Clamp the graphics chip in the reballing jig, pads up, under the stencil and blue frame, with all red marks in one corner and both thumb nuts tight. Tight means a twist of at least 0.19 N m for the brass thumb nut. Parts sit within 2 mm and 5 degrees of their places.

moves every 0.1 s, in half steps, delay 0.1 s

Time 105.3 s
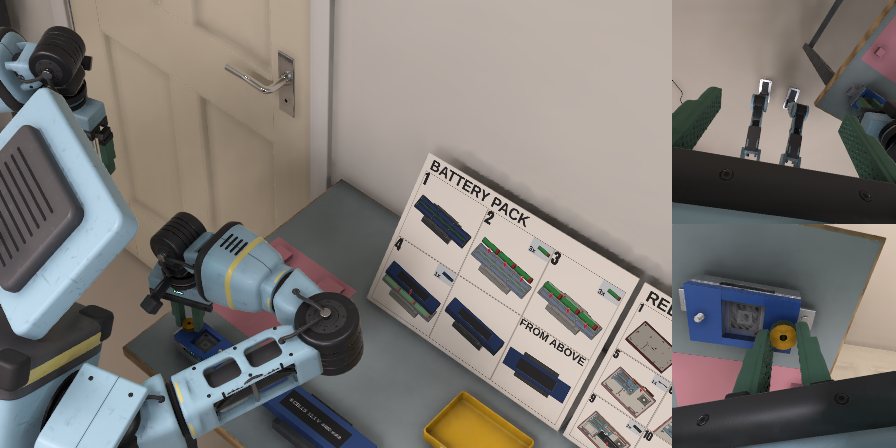C547 R443885551501600502409500541023e502826502 L399822587500600499591500458110e330803593

R499500497497606501500
R499500497497606501500e498490499
R499500497500606500500 Le500498500
R499500497500606500500e500492500
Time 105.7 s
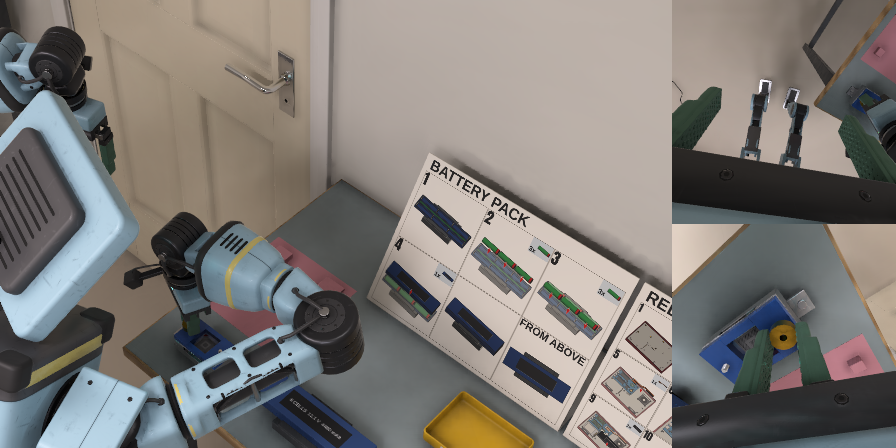C547 R444885550501600500466500594023e502825501 L399823587500600499591500458110e330803593

R499500497500598500500 Le496492500
R498500499499562502500e500500500
hold
hold
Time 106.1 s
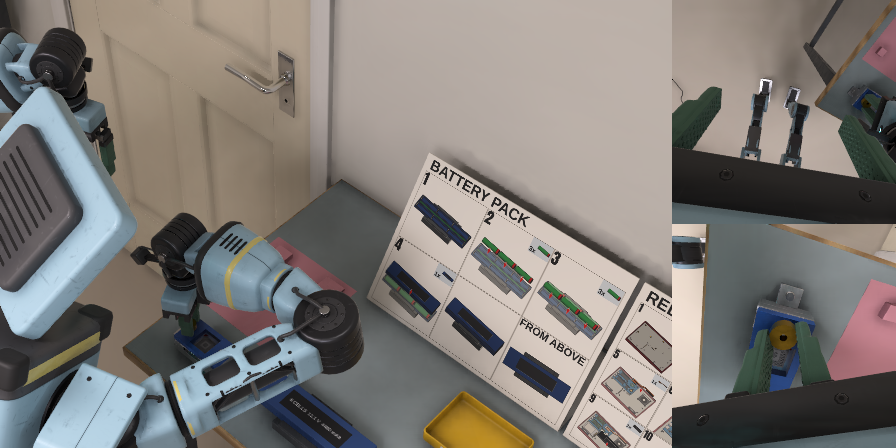C547 R443885549501600499522500597023e502824501 L399822587500600499591500458110e329803593

R498500499500500500500
hold
hold
R498500499500500500514
R498500499500500500513
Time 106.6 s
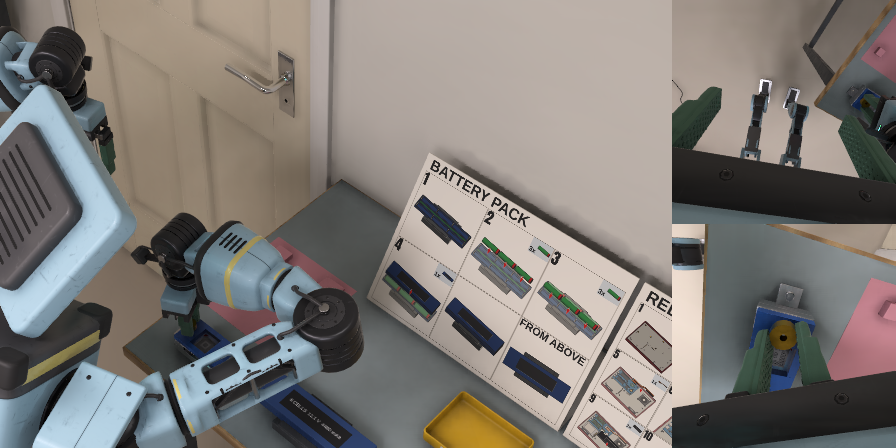C547 R443885549501600499523500597023e502823501 L399822587500600499591500458110e329802593

hold
hold
R500500500500496500500
R500500500500484500500
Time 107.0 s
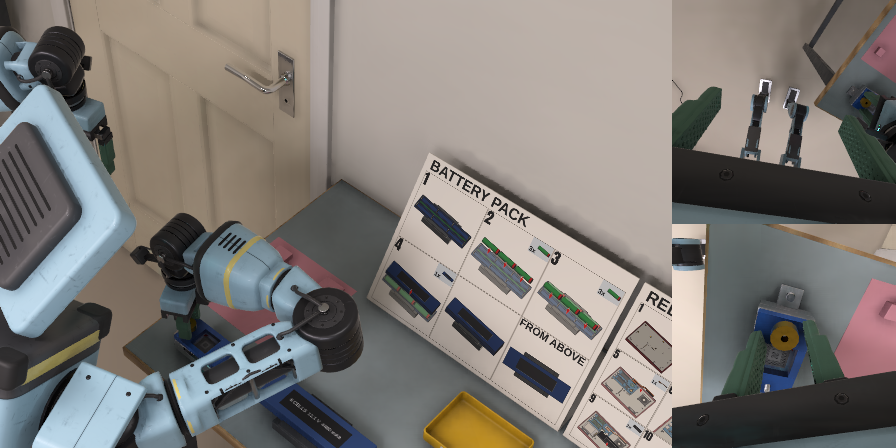C547 R443885549501600499523500597036e502823501 L399822587500600499591500458110e329802593

R499500502500466500500
R499500502500436500500
R500500500500410500500
R500500500500400500500e501502498
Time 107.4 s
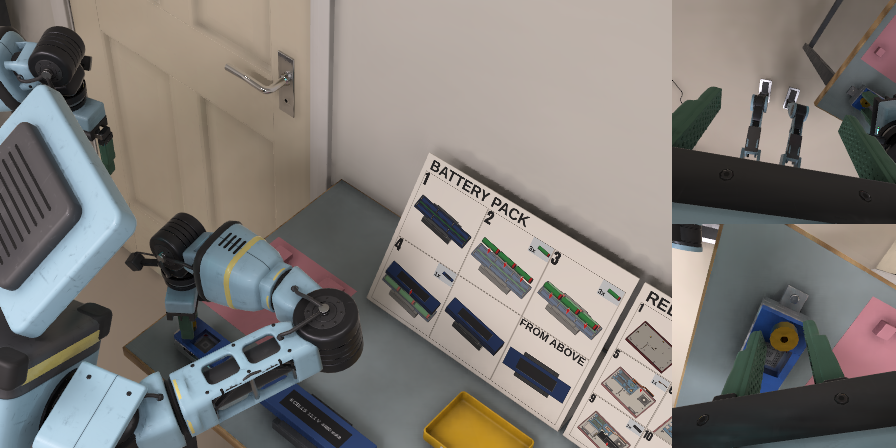C547 R443885549501600500496500600036e502824502 L399822587500600499591500458110e329802593

R500500500500398500500
R500500500500398500500
R500502500500398500500e500504500
R500500500500396500500
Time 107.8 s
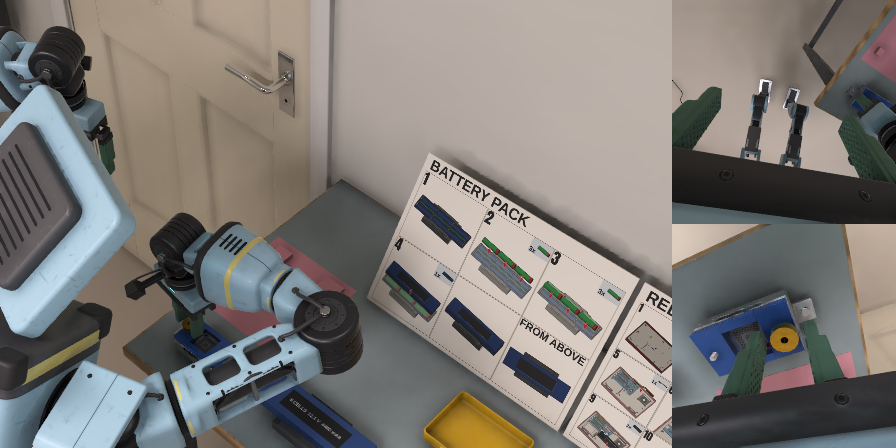C547 R443885550501600501428500569036e502825502 L399822587500600499591500458110e329802593

R500500500500396500500
R501500498500396500500
R500500500500396500500e500502500
R498500499500398500500
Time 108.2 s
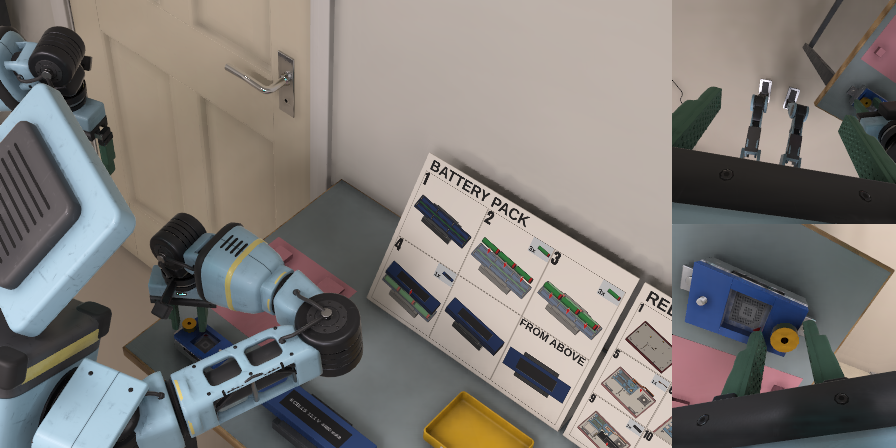C547 R443885551500600501400500498036e503827501 L399822587500600499591500458110e329801593

R498500499500398500500
R500502500500396500500e500504500
R502500501500396500500
R500500500500398500500
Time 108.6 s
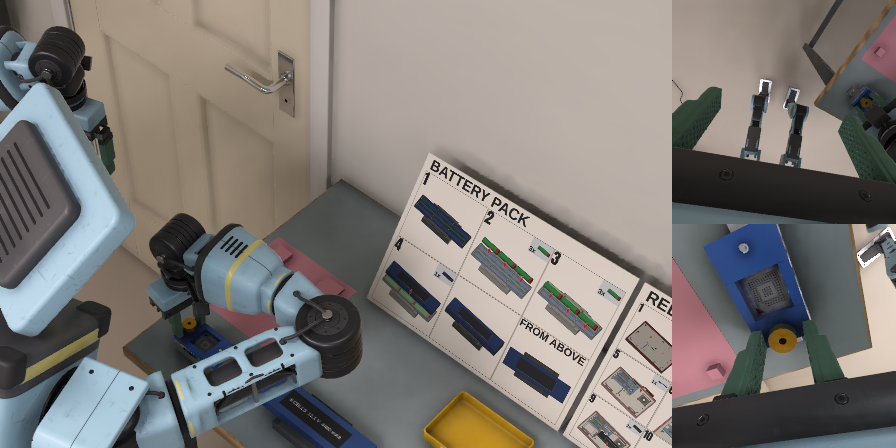C547 R442885551500600501430501429036e503827502 L399822587500600499591500458110e329801593

R501500498500398500500
R500498500500396500500e500500500
R498500499500396500500
R498500499500398500500
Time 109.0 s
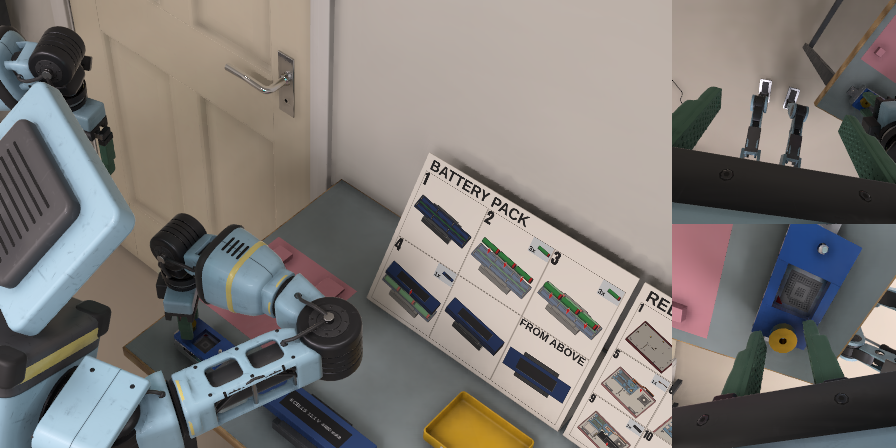C547 R442885550499600501500501400036e503828501 L399822587500600499591500458110e329801593

R500500500500398500500
R500500500500396500500e499500502
R500500500500396500500
R500498500500398500500
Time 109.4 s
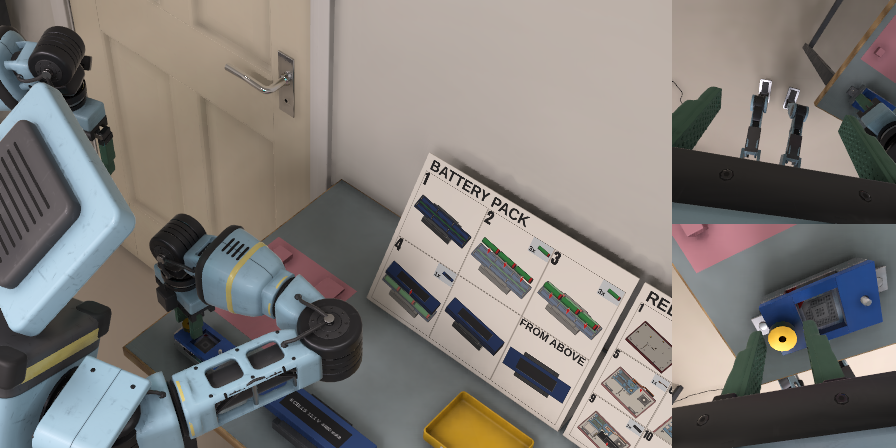C547 R441885550499600500570501429036e503829502 L399822587500600499591500458110e329801593

R499498502500398500500e499500502
R499500502498396499500
R500500500500396500500
R500500500500396500500
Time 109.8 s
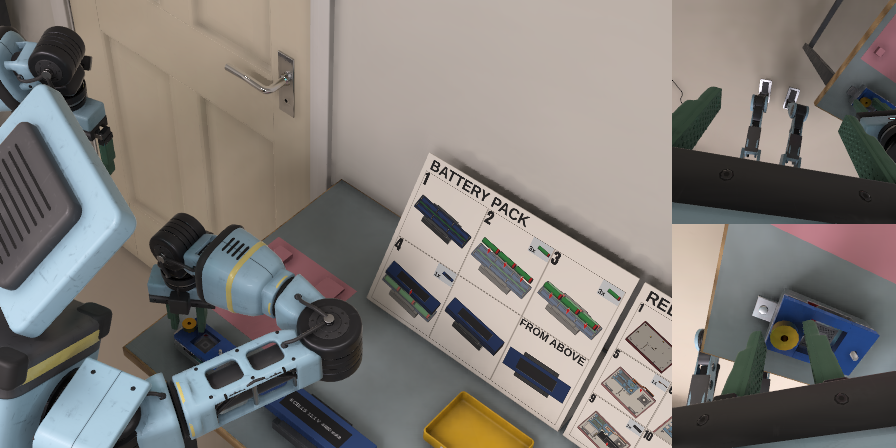C547 R442885549500600499600500499036e503830502 L399822587500600500591500458110e329801593

R501502498500404500500e500500500
R500500500500440500500
hold
hold
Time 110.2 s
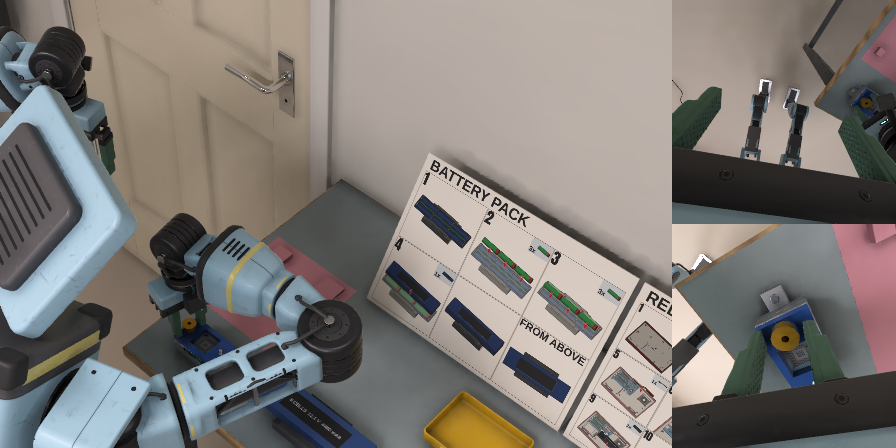C547 R442885549500600499581501559036e503831502 L399822587500600499591500458110e329802593

hold
R500502500500500500495
hold
R500500500500500500495
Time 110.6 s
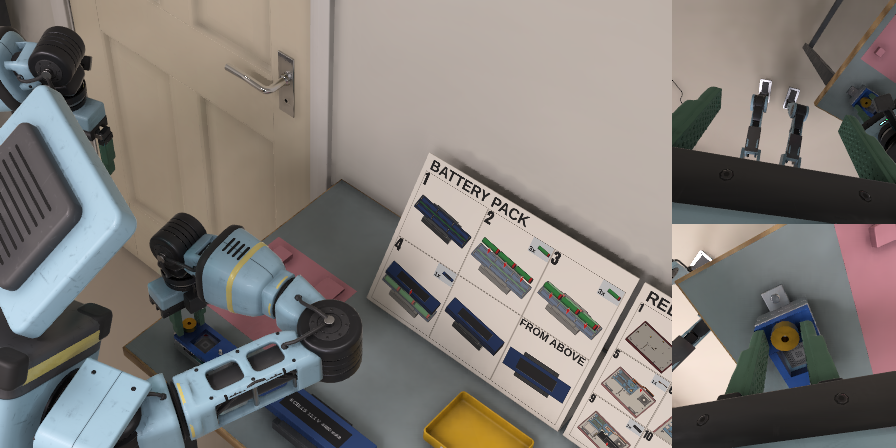C547 R442885549500600499580501560031e503830502 L399822587500600499591500458110e329802593

hold
R500500500500500500495
hold
R498500499500500500495
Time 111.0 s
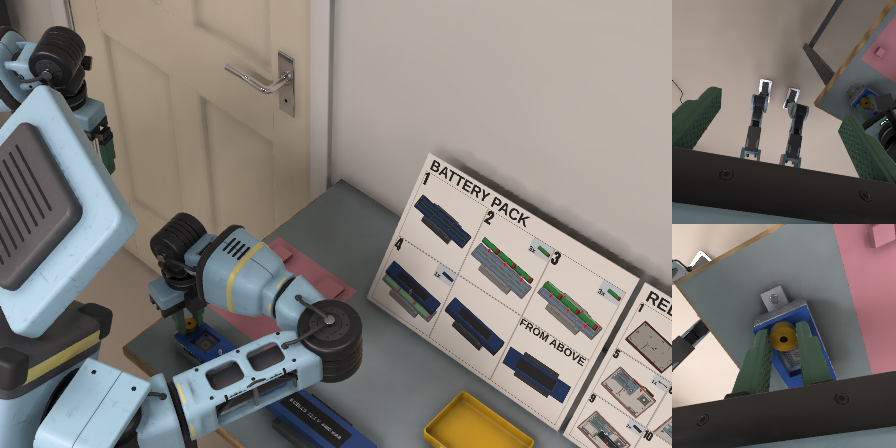C547 R442885549500600499580500560023e503831502 L399822587500600499591500458110e329802593

hold
R498500499500508500500
R498500499500544500500
R498500499500582500500
R498500499500602500500e500494500
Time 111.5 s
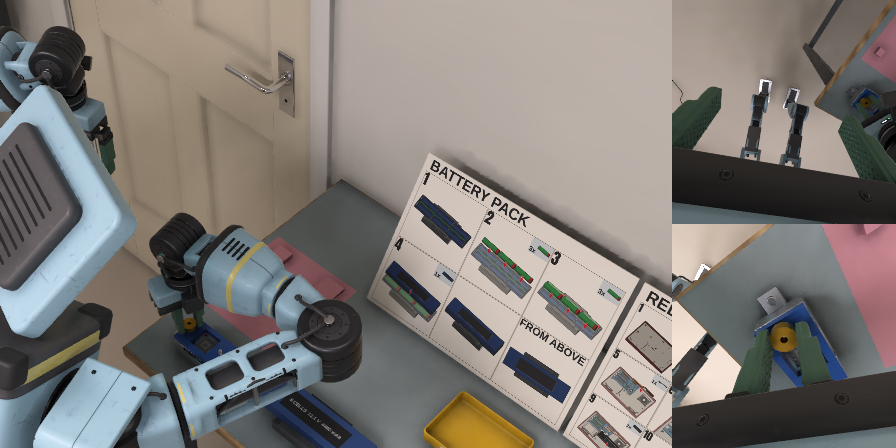C547 R442885549500600499591500541023e503831502 L399822587500600499591500458110e329802593

R499500497499608502505
R499502497499608502500
R498502499500606500500e500496500
R498502499500606500500
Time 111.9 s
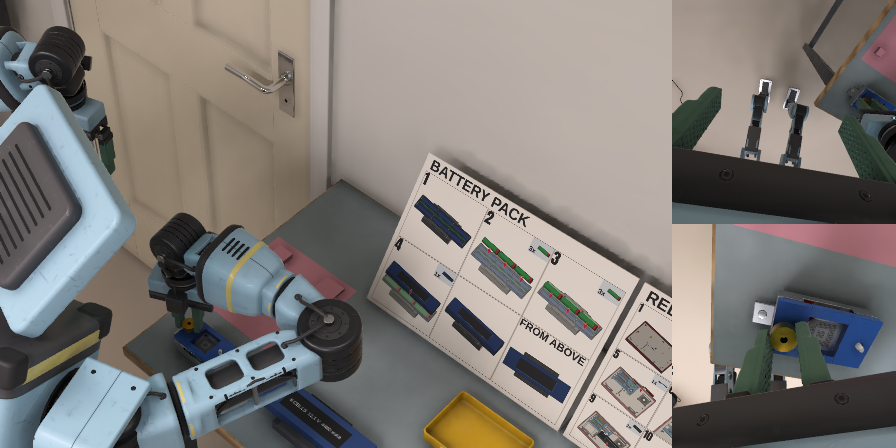C547 R442885550499600499593500464023e503830502 L399822587500600499591500458110e329802593

R498502499499608502500
R498502499499608502500e501494498
R500500500500606500500
R500502500500606500500
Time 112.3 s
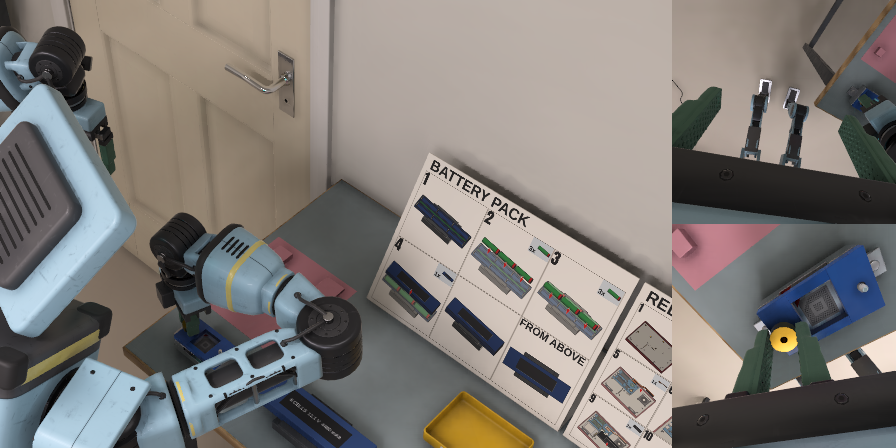C547 R442885550499600500539500408023e503829502 L399822587500600499591500458110e329802593

R500502500500606500500e501496498
R500502500500606500500
R500502500500606500500
R501502498500606500500e501496498
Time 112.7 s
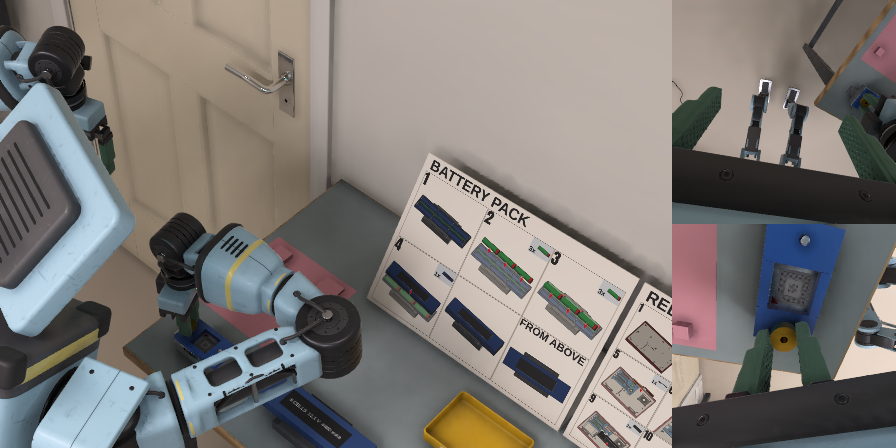C547 R442885551499600501461500408023e502828502 L399822587500600499591500458110e329801593

R501502498500606500500
R501502498500606500500
R501502498500606500500e501494498
R501502498500606500500
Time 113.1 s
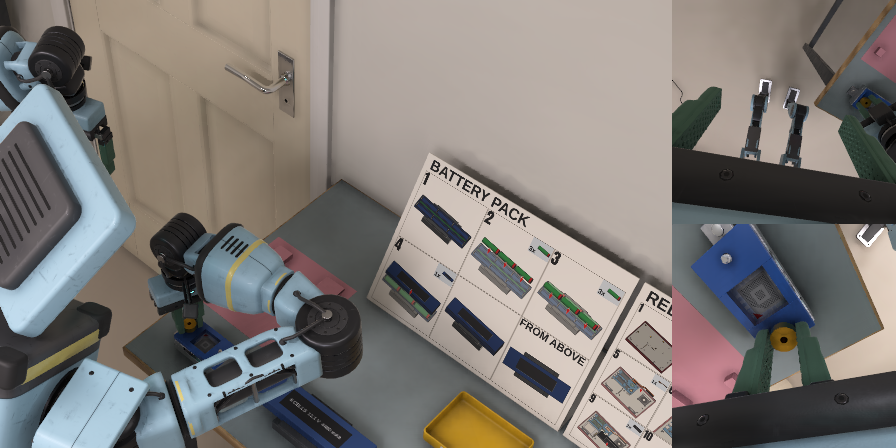C547 R443885551500600501407500463023e503827502 L399822587500600499591500458110e329801593

R499502497500606500500
R499502497500606500500e499492502
R499502497500606500500
R499502497498606499500
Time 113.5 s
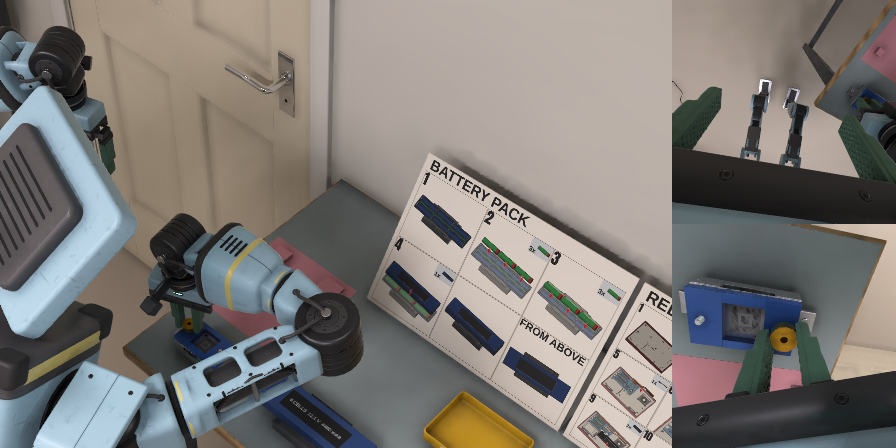C547 R443885550501600502409500541023e503826501 L399822587500600499591500458110e329802593

R499502497497606501500e499494502
R501502498499606502500
R501502498500606500500
R501502498500606500500e500494500
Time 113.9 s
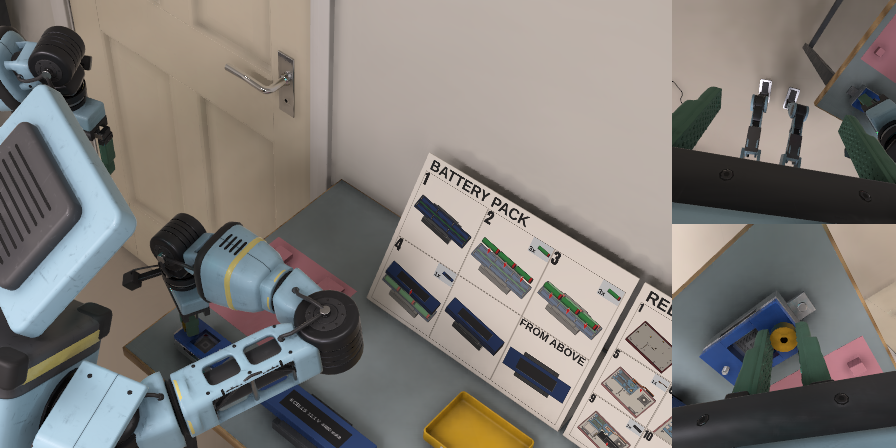C547 R443885550501600500466500594023e502825501 L399822587500600499591500458110e329802593

R501502498500600500500
R501502498500562500500
R501502498500522500500
hold
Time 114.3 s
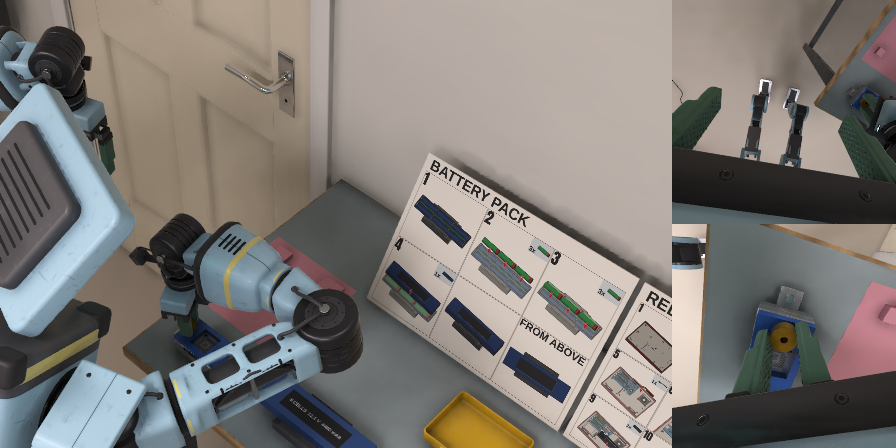C547 R443885549501600500522500597023e502824501 L399822587500600499591500458110e329801593

hold
R501502498497498501514
R501502498497498501513
hold
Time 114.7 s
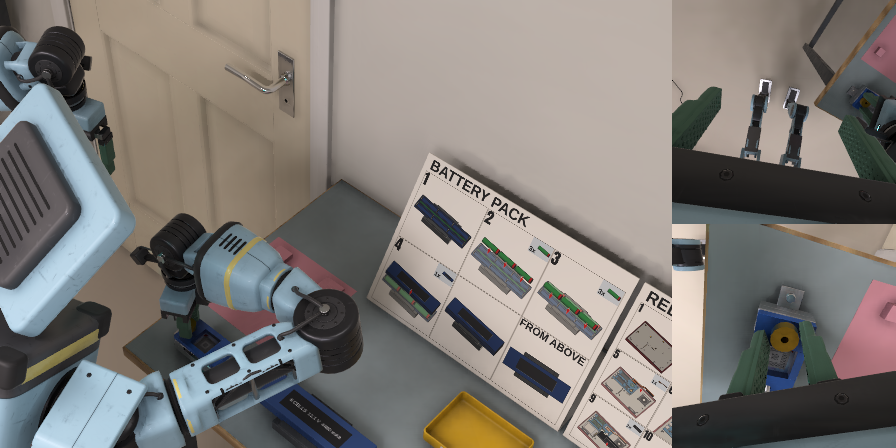C547 R443885549501600499523501597036e502824502 L399822587500600499591500458110e329801593

hold
R500498500503498499500
R500498500503484499500
R500500500500466500500
R500500500498436499500e499498502
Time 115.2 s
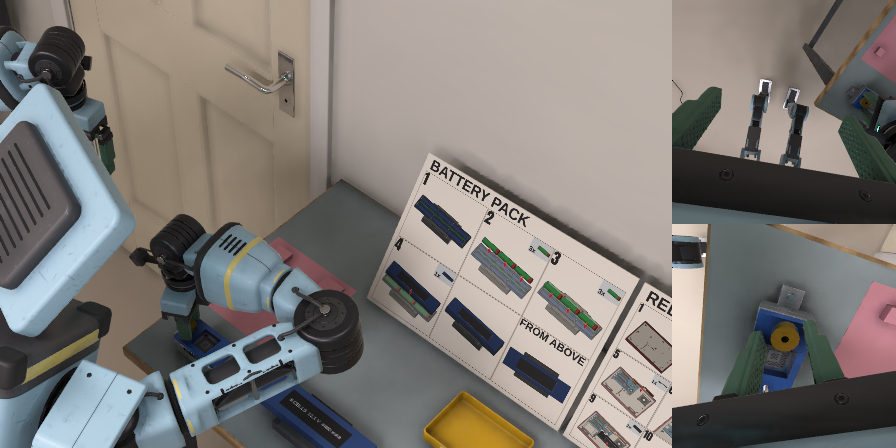C547 R443885549501600500518500598036e502824501 L399822587500600499591500458110e329801593

R499500502500410500500
R499500502500400500500
R501502498500398500500
R500500500500398500500e500502500
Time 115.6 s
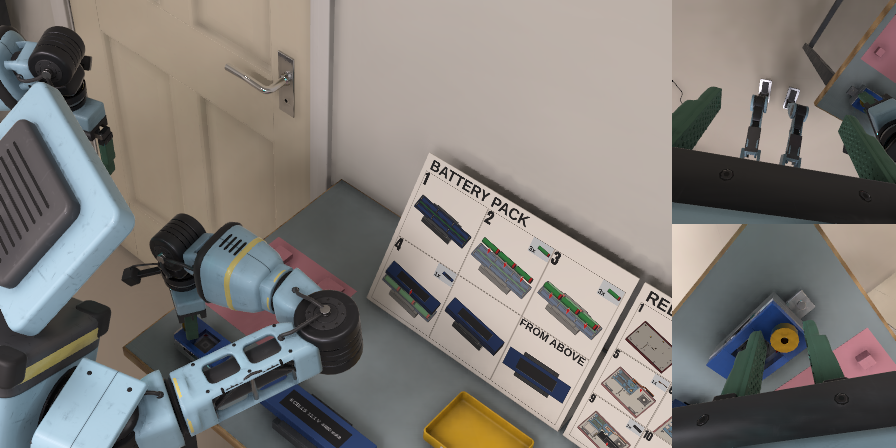C547 R443885550501600500459500591036e502825502 L399822587500600499591500458110e329801593

R500500500500396500500 Le503506499
R500500500500396500500e500502500
R501500498500398500500
R501498503500398500500
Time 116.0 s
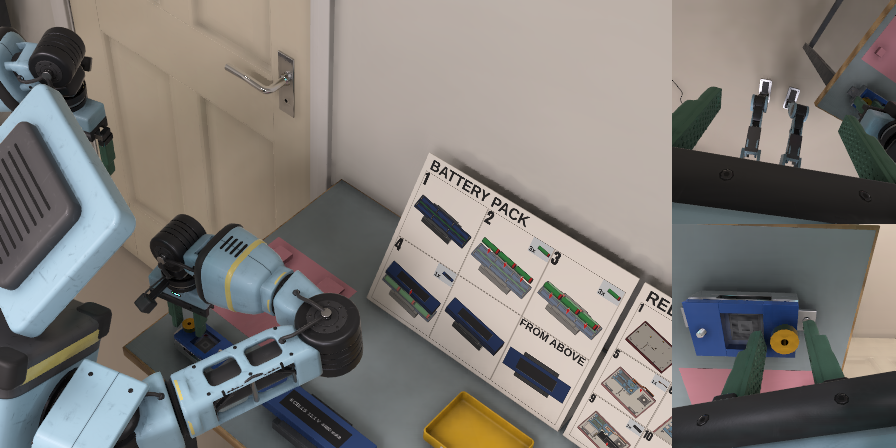C547 R443885550501600501407500536036e502826502 L399822587500600499591500458110e329802593

R500504500500396500500
R499500502500396500500e500500500
R500500500500396500500 Le501504498
R500500500500396500500e500502500
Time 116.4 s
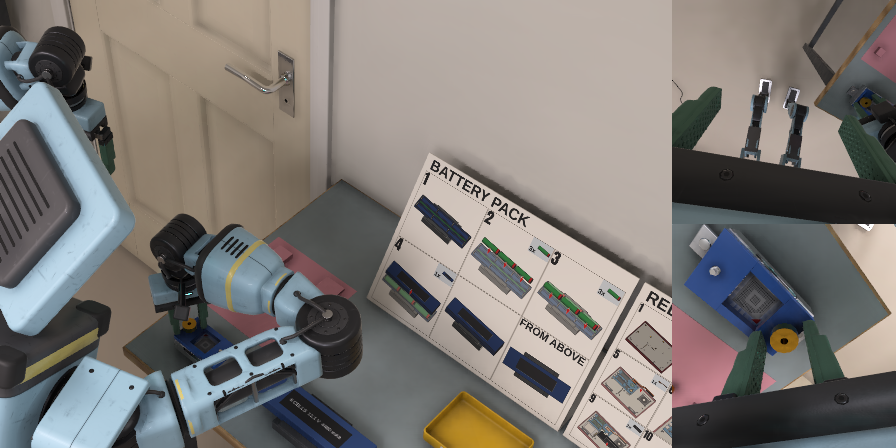C547 R443885551500600501408500461036e502827502 L399822587500600499591500458110e329801593

R500500496500398500500 Le503506499
R500496500502398501500e501496498
R501504498498398499500
R501496503500396500500
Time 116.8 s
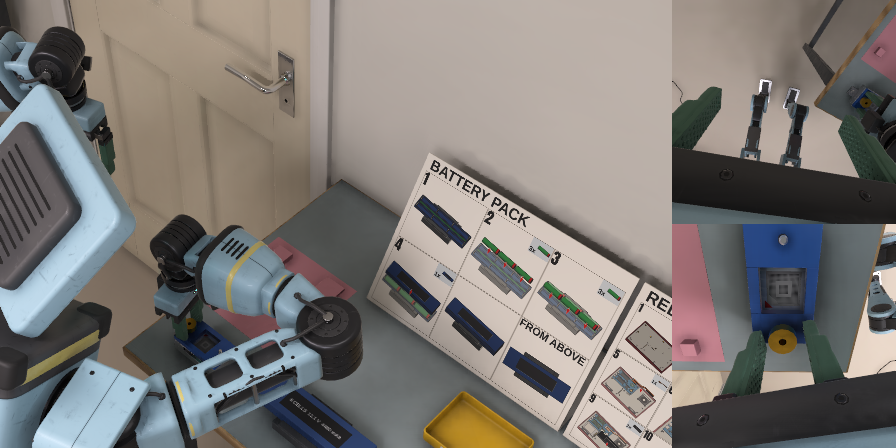C547 R442886550499600501462500407036e503828501 L399823587500600499591500458110e329802593

R499498502500396500500e500502500
R500502500500398500500
R500502500500398500500
R500502500500396500500e500504500
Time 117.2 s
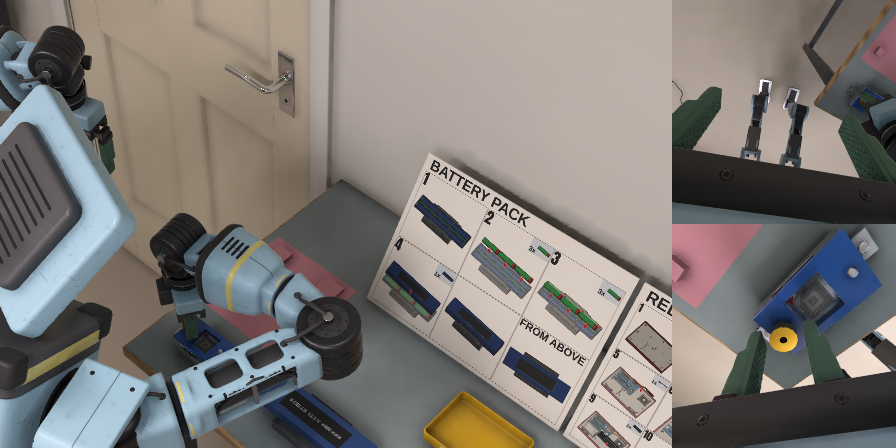C547 R442885550499600500538501407036e503829502 L399822587500600500591500458110e329801593

R500500500500396500500
R500500500500396500500
R500500500500396500500e500502500
R500500500500398500500
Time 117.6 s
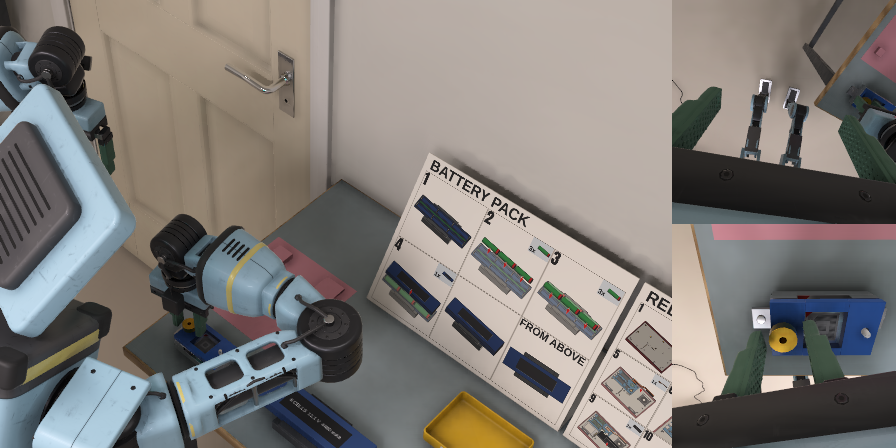C547 R442885550499600499592501461036e503830502 L399822587500600499591500458110e329802593

R498500499500398500500
R498500499500396500500
R500500500500404500500e499498502
R500500500500440500500
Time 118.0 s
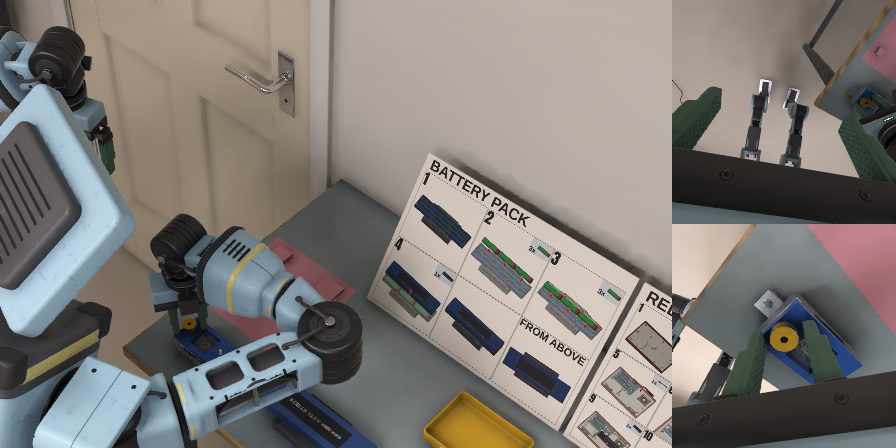C547 R442885549500600499593501537036e503831502 L399822587500600499591500458110e329802593

hold
R502498501501496498500
hold
R500500500
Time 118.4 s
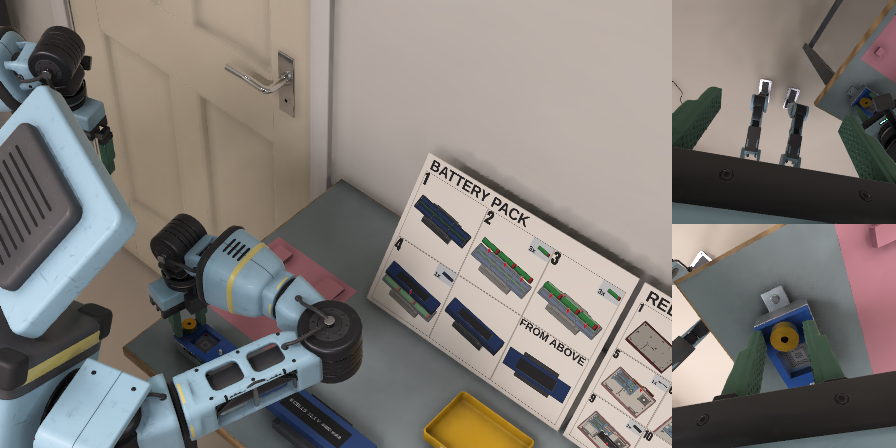C547 R442885549500600499580500560036e503831502 L399822587500600499591500458110e329802593

R500500500500502500495
hold
R500500500500500500495
hold
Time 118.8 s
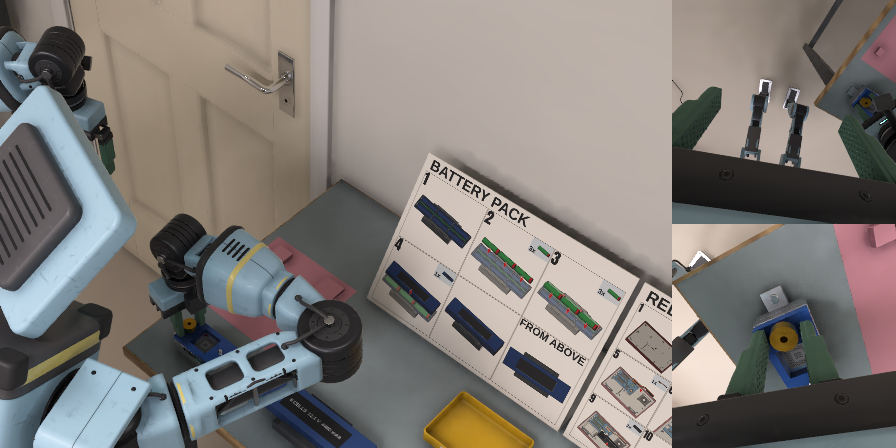C547 R442885549501600499580500560031e503831502 L399822587500600499591500458110e329802593

R500500500500500500495
hold
R500500500500508500495
R498500499500544500500
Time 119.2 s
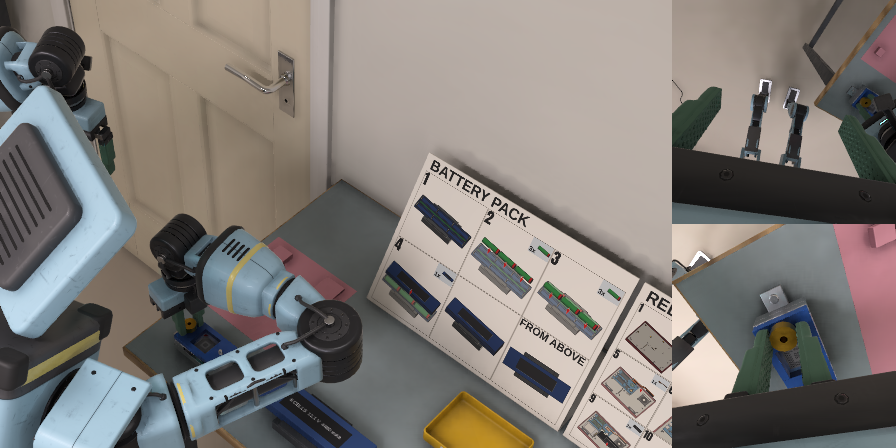C547 R442885549501600499580500560024e503831502 L399822587500600499591500458110e329802593

R498500499500584500500
R500500500499602502500e500496500
R500502500499606502505 Le500498500
R500502500500606500500
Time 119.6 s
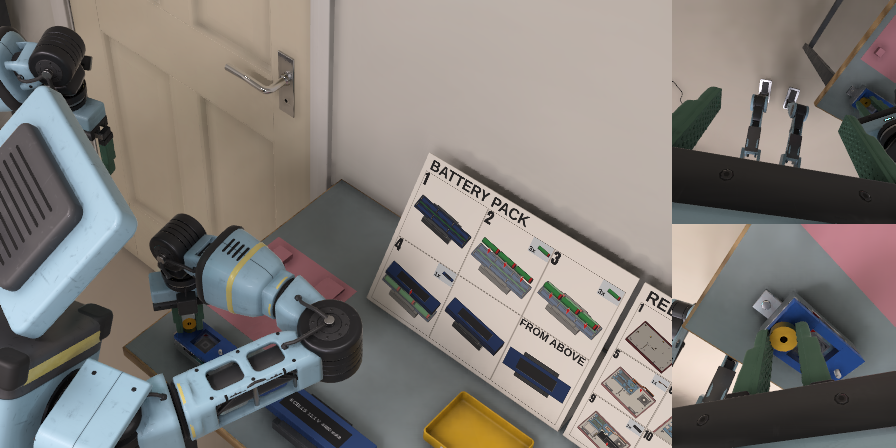C547 R442885549500600499599500512023e503830502 L399822587500600499591500458110e329802593

R500502500500606500500
R500502500500606500500
R501500498500606500500
R501500498500606500500
